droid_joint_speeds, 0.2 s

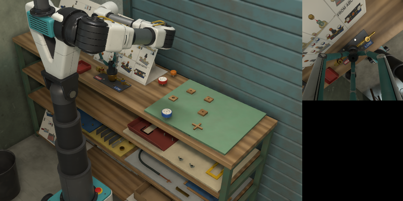R joints 70 9 -91 107 70 -92 -97, 428 137 965, 0 0 -100, -96 -28 0, 29, tips 0 -19 198, 18 12 199, -18 12 199. Torso joints 496. Base. Camera -761 -1120 1971, 62 52 -59, 64 -77 1

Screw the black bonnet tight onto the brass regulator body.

[-0.24, 0.00, 0.22, 0.00, -0.17, -0.21, 2.03, 0.92, 0.000, 0.000, 0.000, 0.000, 0.000, 0.000, 0.000, 0.000, 0.000, 0.000, 0.000, 0.000, 0.00]
